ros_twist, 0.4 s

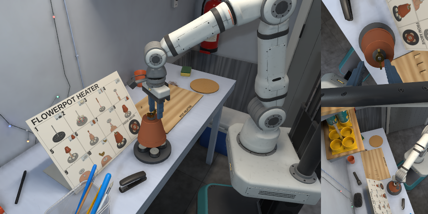R 482 96 1005, 0 0 -100, 68 -74 0, 42. Camera 366 763 1500, 12 -81 -57, -99 -15 0

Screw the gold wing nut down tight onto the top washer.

twist: {linear: {x: -0.044, y: 0.036, z: 0.001}, angular: {x: 0.00, y: 0.01, z: 0.59}}
gripper: {position: 0.042}
